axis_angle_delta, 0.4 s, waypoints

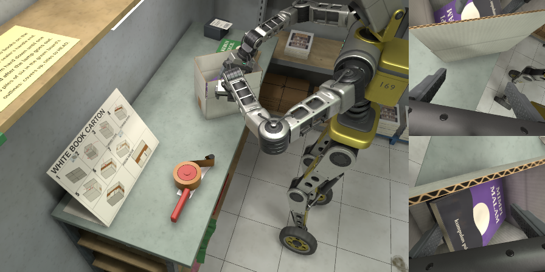R 512 40 151, 29 31 -91, 63 65 42, 110. L 441 190 199, 18 -46 -87, -93 -37 0, 101. Base. Camera 76 1118 1082, 31 -59 -75, -89 -47 0

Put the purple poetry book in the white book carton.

right position: -1.3 -1.4 -6.3; rotation: -0.72 0.69 0.00 12.1; gripper: 11.0
left position: 0.0 0.0 0.0
